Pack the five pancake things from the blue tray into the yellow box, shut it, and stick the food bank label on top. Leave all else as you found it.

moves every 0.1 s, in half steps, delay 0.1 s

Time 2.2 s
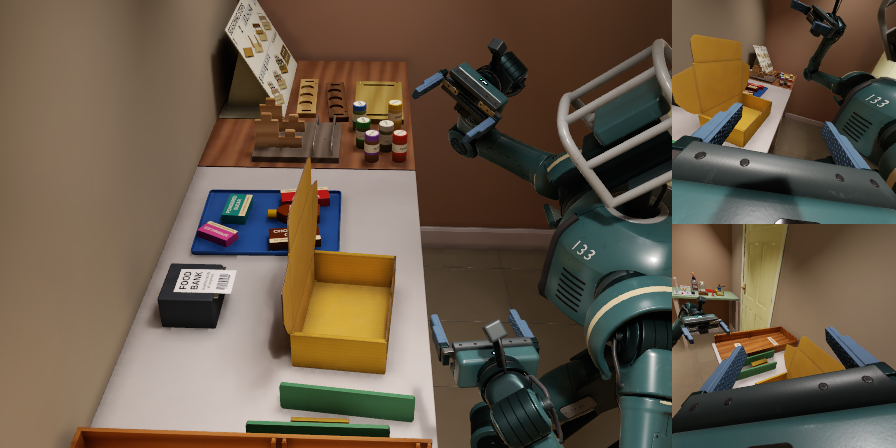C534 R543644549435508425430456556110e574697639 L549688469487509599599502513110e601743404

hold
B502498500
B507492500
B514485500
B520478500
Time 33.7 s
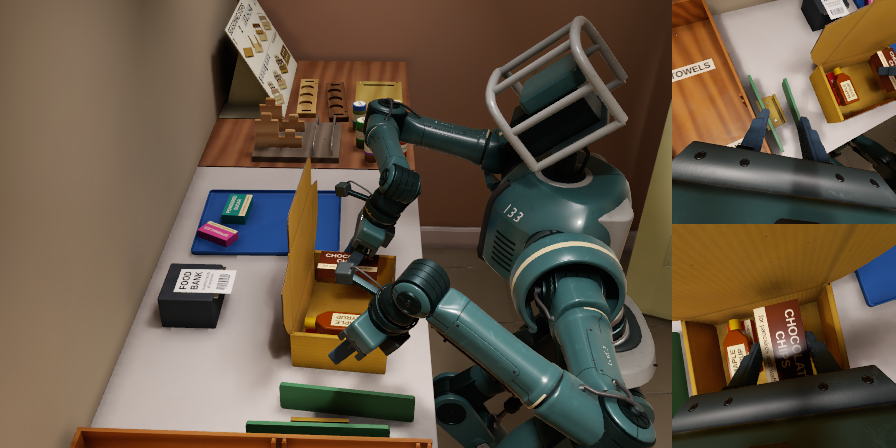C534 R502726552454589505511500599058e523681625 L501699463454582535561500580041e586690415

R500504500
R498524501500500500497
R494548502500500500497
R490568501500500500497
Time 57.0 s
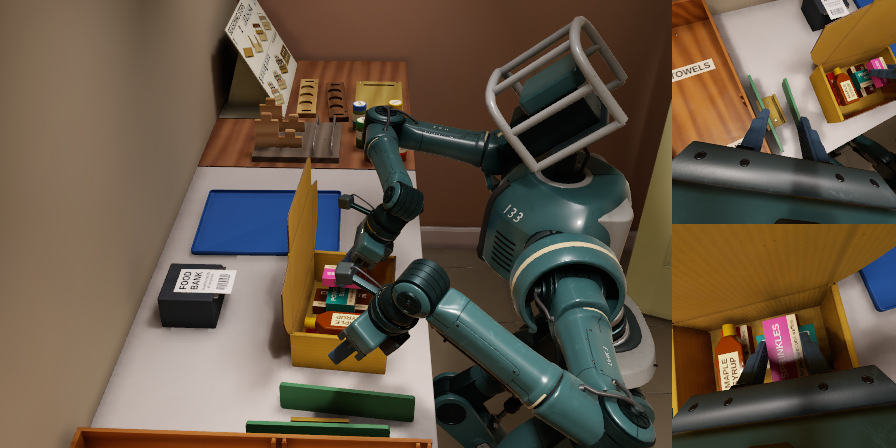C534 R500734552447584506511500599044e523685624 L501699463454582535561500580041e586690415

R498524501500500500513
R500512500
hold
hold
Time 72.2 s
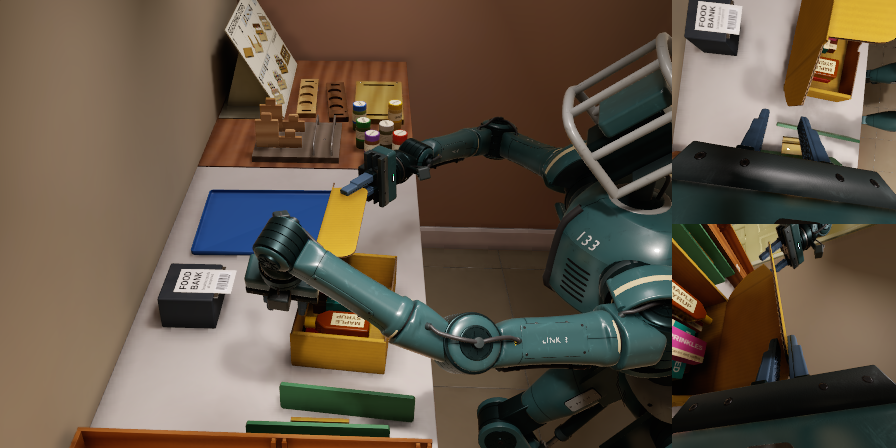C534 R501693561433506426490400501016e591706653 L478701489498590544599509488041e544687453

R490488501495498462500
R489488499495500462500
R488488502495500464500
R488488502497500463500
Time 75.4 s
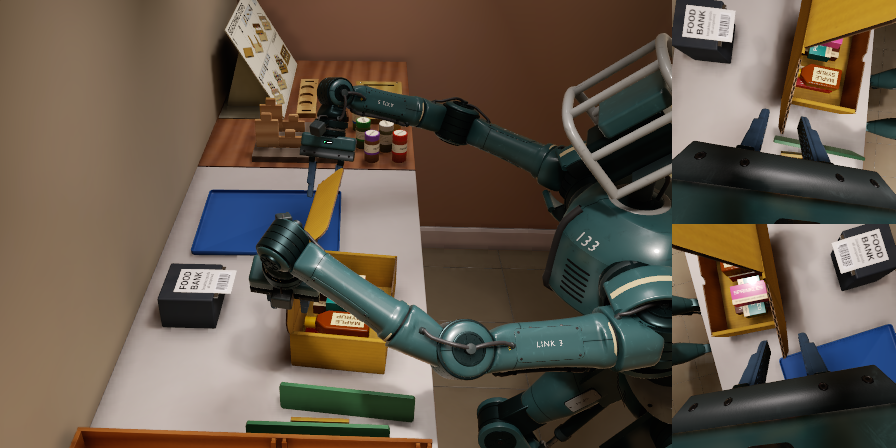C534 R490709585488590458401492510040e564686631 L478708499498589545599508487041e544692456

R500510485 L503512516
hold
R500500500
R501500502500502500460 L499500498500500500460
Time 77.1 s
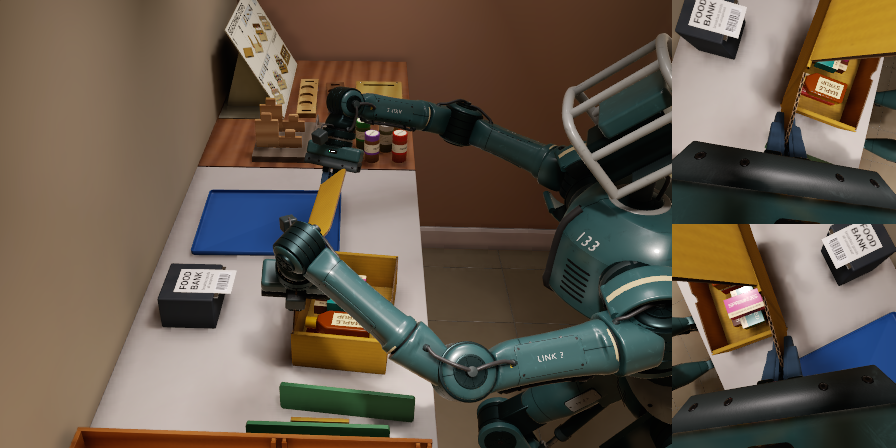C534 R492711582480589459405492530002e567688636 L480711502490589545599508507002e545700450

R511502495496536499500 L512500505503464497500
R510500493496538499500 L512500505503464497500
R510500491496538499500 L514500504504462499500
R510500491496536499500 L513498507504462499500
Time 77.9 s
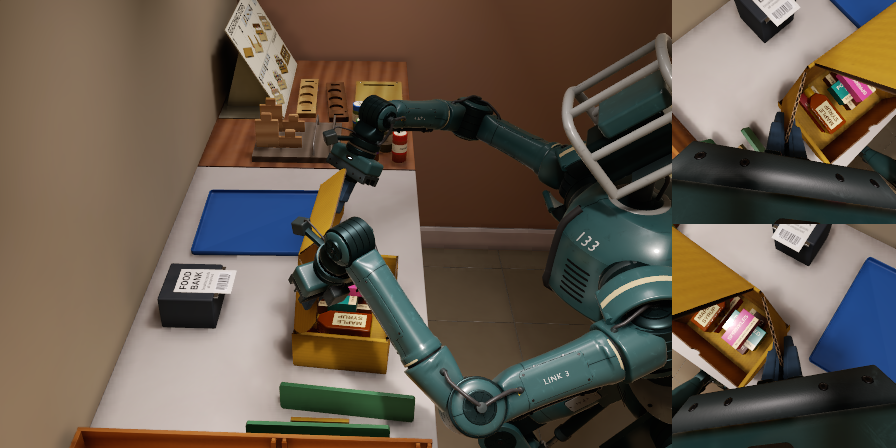C534 R496712579459587473436494577002e573687641 L485711504466587536580506559002e548710444

R507500487496536499500 L510500512503464497500
R506502486496536499500 L510500512504464499500
R504502486496536499500 L508500512504464499500
R504502486496536499500 L507500515503464497500e495490510
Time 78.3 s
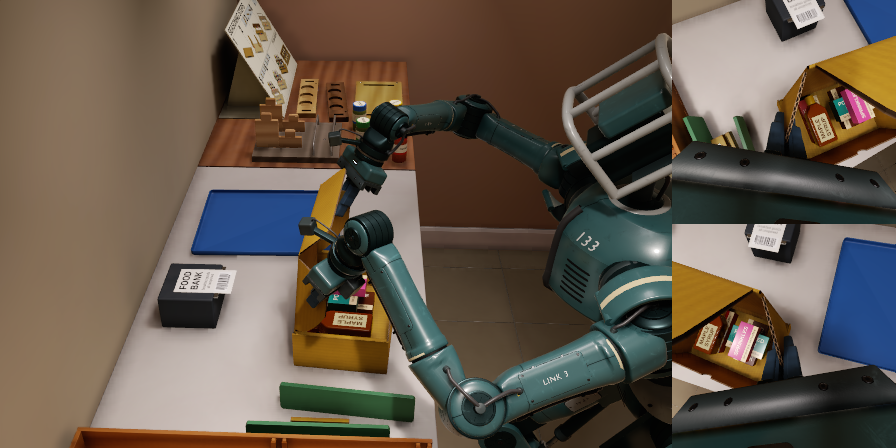C534 R498712577452586484461496592002e572686640 L487711506457586527560504580002e548711445

R504502484496536499500e486484481 L507500515503464497500e495484510
R502502485496536499500 L507500515503464497500e493486513
R502502485496534501500 L507500515504464499500e493478511
R505504484495534504500 L509502514505466503500e495476504
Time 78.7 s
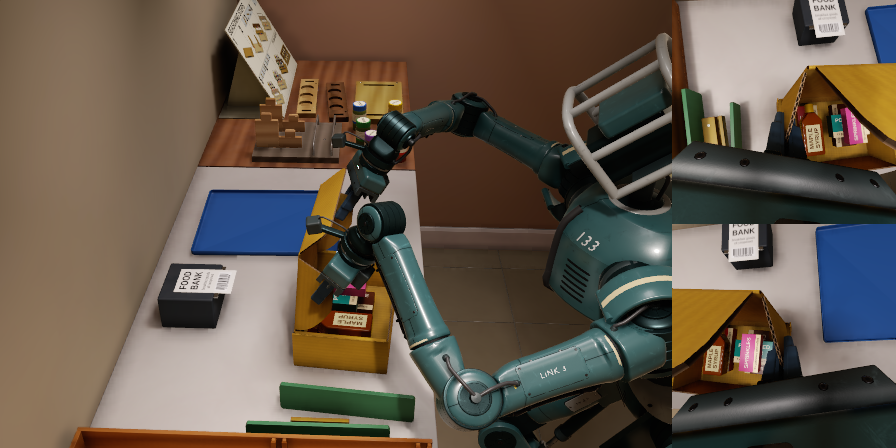C534 R499712574449586496489498599002e569683636 L489711508451586516535502594002e547708447

R507506483497532509500 L512506513506468506500e499484496
R514514485498524520500 L518512509507478517500e505500484
R522520489501514529500 L525518505508488527500
R525524492502506533500 L528522502508494531500
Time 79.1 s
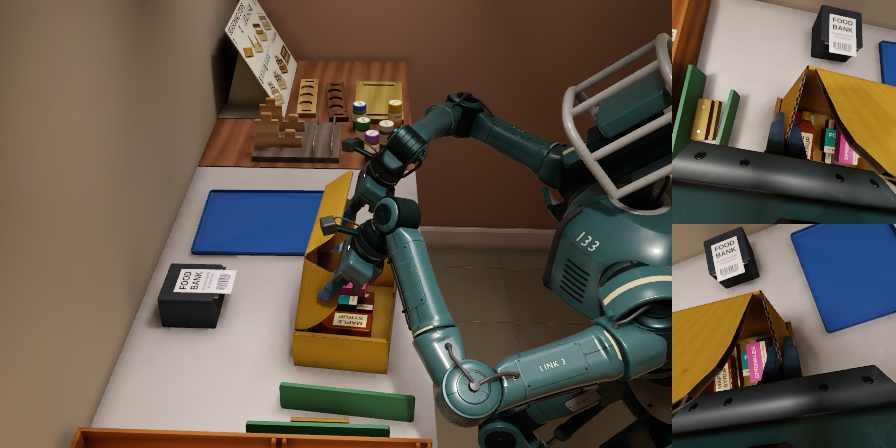C534 R501713571441581508513500599002e566682633 L491712510441580507512501599002e547706446

R524526495504500532500 L527524500506498532500
R522528495506498532500 L525526499506502532500
R522530495506498532500 L521528500505504530500
R518528497504498528500 L519526500504504528500
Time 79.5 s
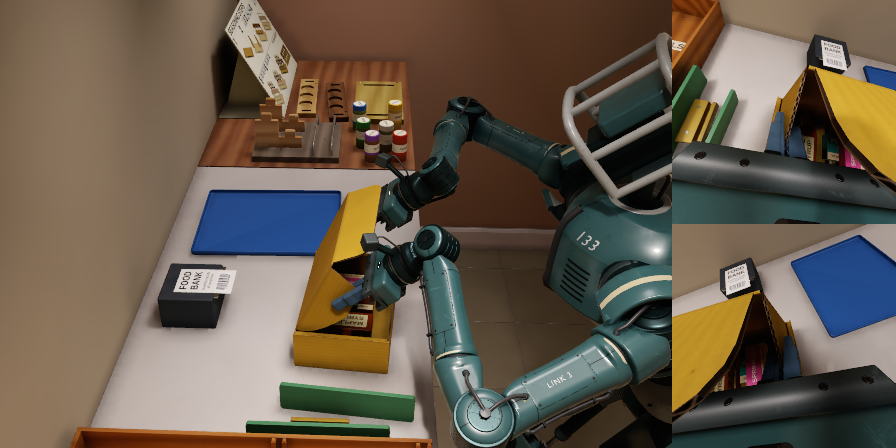C534 R506718570421561511515501599002e568687637 L497717510420560507509499600002e552714438

R516526497505498524500 L517522501505504522500
R510518497504498511500 L511514501503504510500
L505506503
hold
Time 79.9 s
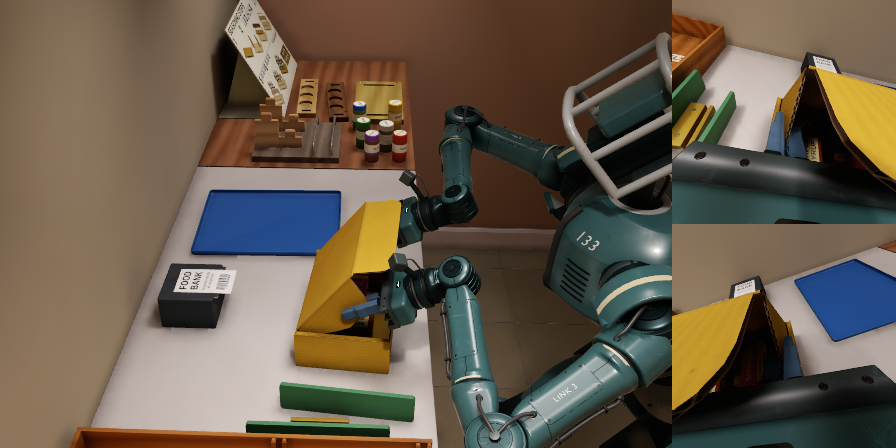C534 R509721570411544512515502599002e569692638 L500721509410544509510499600002e556720433

hold
R499506498501498497524
hold
hold
hold
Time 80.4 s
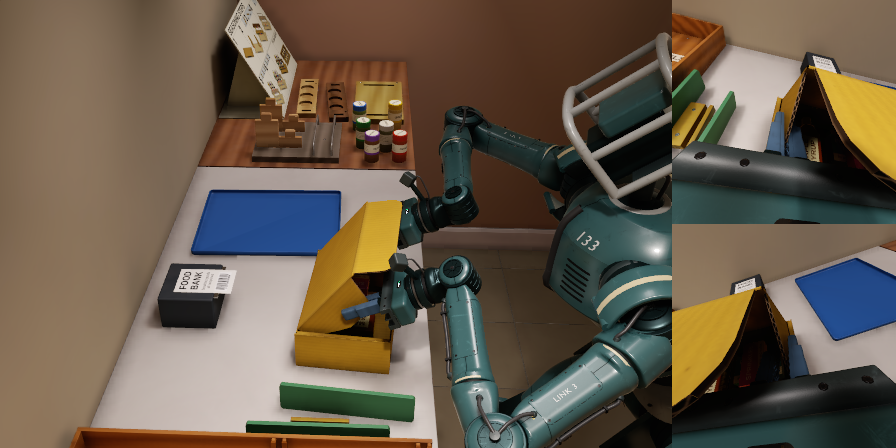C534 R510722569412545512514501599017e569692638 L500721509411544509510499599002e556719433

hold
hold
R513496500501502497500
R537486497501504496500
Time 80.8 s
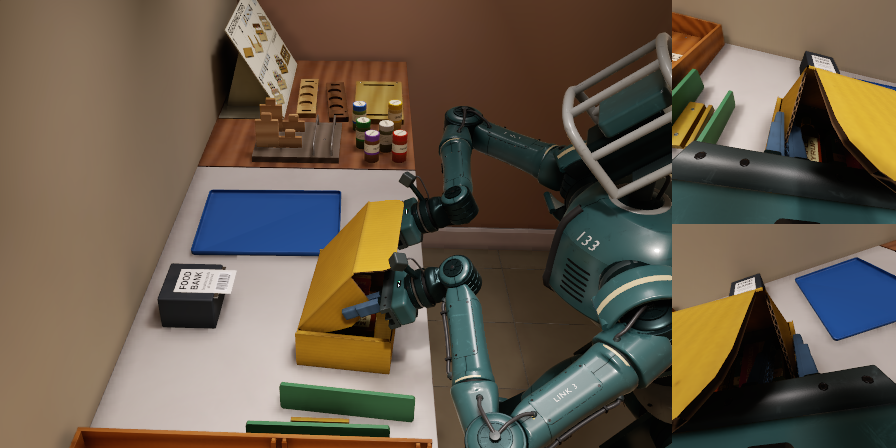C534 R509722569412545512514501599026e569692638 L500721510411544510511499599002e556719433

R553482494503510489500e484478482
R556484497506518479500e474460464
R547486502509520474500e475460468
R536488510507514469500e490468482
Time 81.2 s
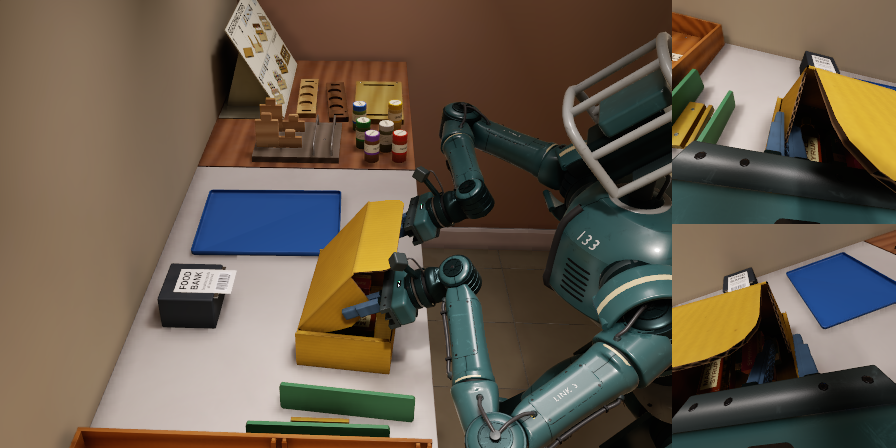C534 R519719569417552520521497598026e565687634 L500721510411544510511499599002e556720433

R524490518503502468500
R515492521497488470500
R509492522490478474500
R506490521488472481500
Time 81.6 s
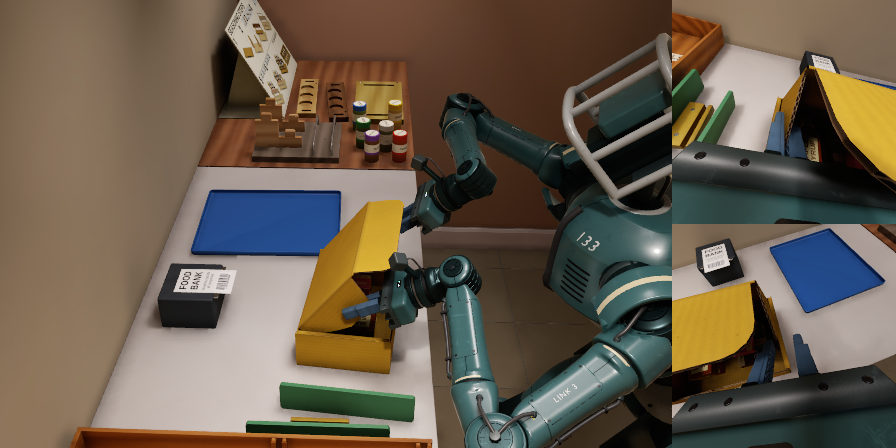C534 R525717572432569522521489597026e568682635 L500721510411545510511499599002e556719433

R504488520488470487500
R501486518486468496500
R495482518487468506500
R491476518490470516500
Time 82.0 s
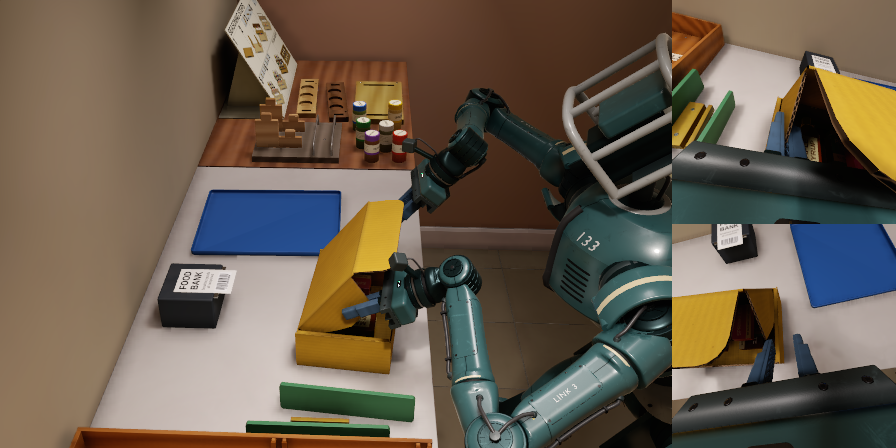C534 R526714577437577500498498600026e582685648 L500721510411545510511499599002e556720433

R482466516493474523500
R471456513496476526500
R464450511498476520500
R459444509500472506500
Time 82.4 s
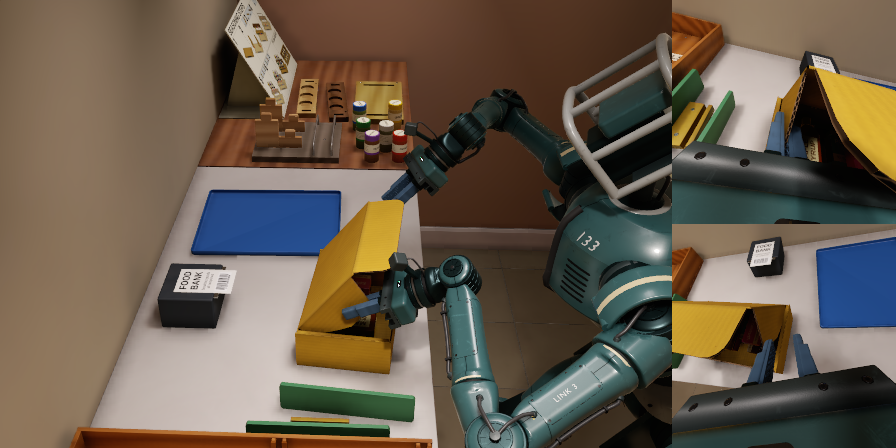C534 R523707580428567481477502597026e595689655 L500721510411545510511499599002e556720433

R459444504502468493540
R465450496503466489540
R473462487502466487540
R478474475502466485540
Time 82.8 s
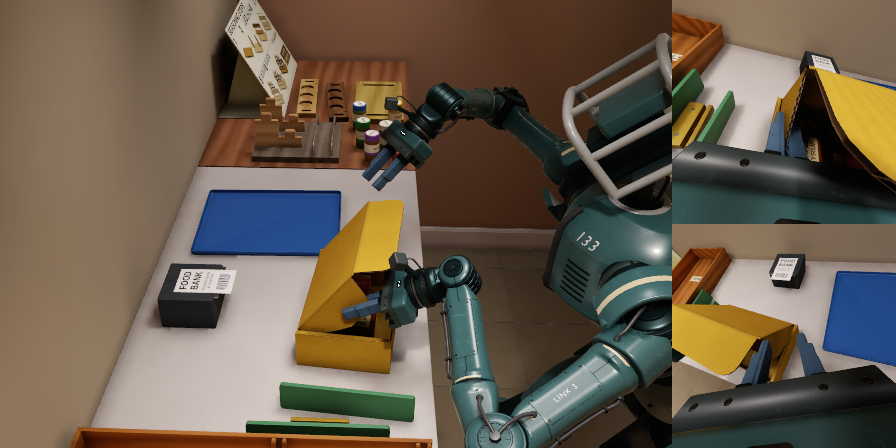C534 R514695581435568466455502589040e593687654 L500721510411544510511499599002e556720433

R483486459502466485538e451482471
R490496447502466487500
R494504439502468487500
R496510432502468485500
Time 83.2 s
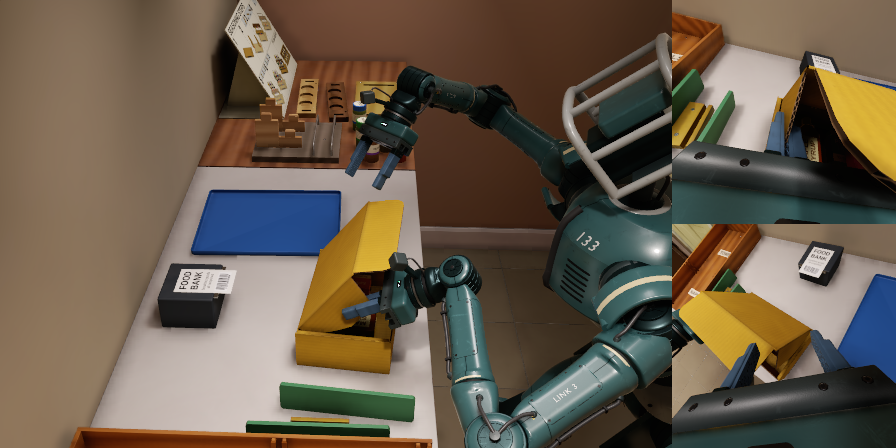C534 R510691572455575452433508574076e582684648 L500721510411544510511499599002e556719433

R499512427502466485500
R499512429502468485500
R499512429502468485500
R499512429502468485500
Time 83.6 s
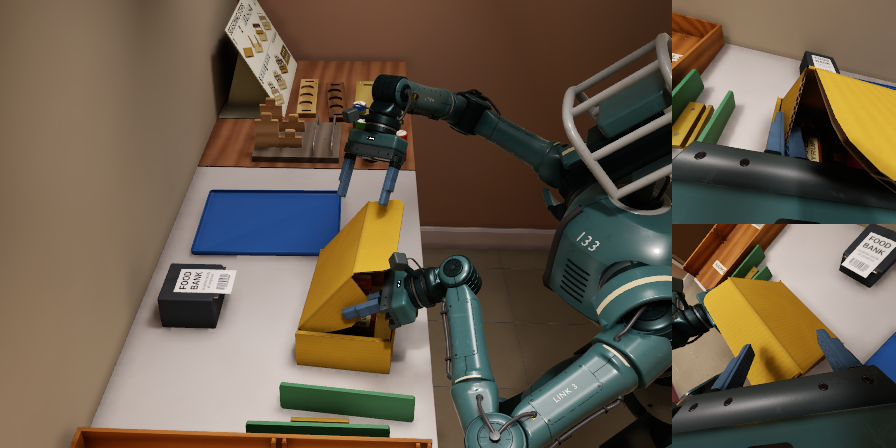C534 R510693557477580444418516556087e569683637 L500721510411544510511499599002e556719433

R500510431502468487500
R500510431502466487500
R500512431502466485500
R498512434502468485500
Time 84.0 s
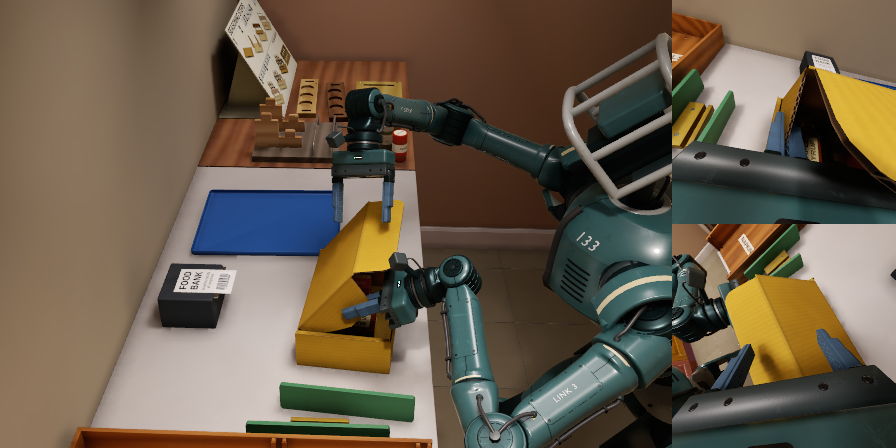C534 R510696541501582443409525533087e558682622 L500721510411544510511499599002e556719433

R498510440500472487500
R500506452501478489500
R499504471500486494500
hold
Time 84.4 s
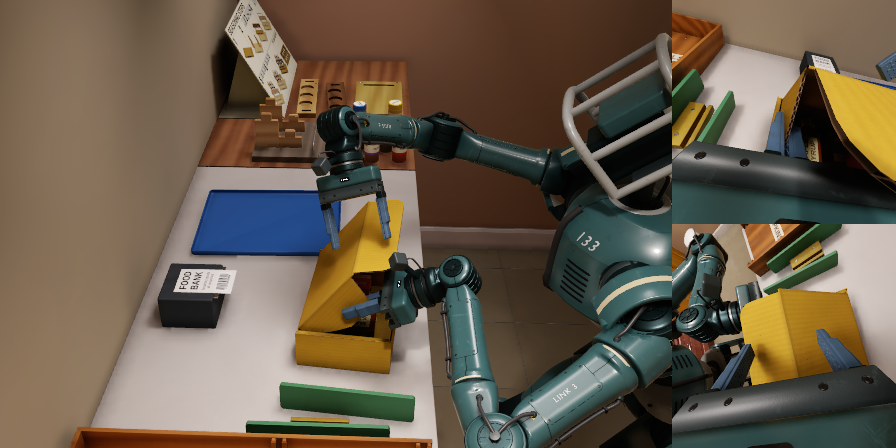C534 R510698528522581446407535513087e550682604 L500721510411544510511499599002e556719433

R499500498
R500500500
hold
hold
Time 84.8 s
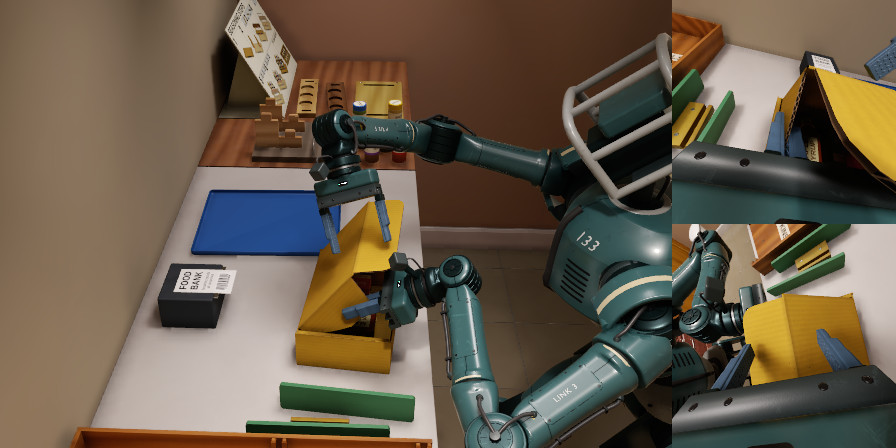C534 R510698527524581446407535511087e550682602 L500721510411544510511499599002e556719433

hold
hold
R498500501
R496500501
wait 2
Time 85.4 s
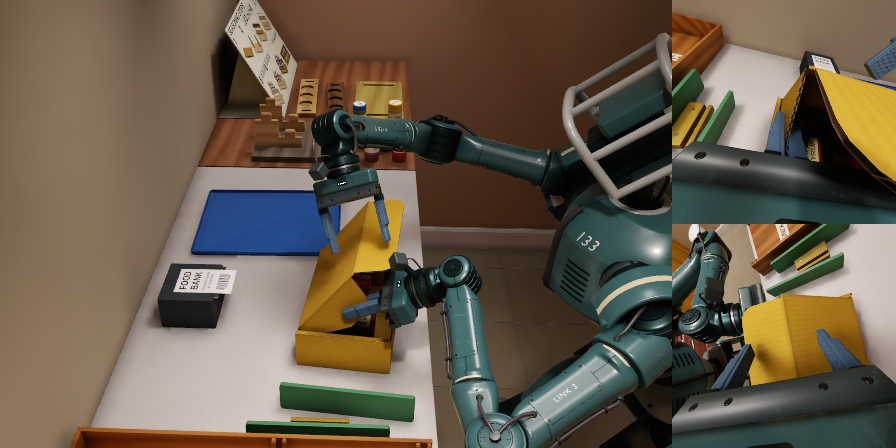C534 R510698527524581446407535511087e550681602 L500721510411544510511499599002e556719433

hold
R504514501501500502500
R506528500501502502500
R504532501
R504528501501502502500 L500504500499500498524
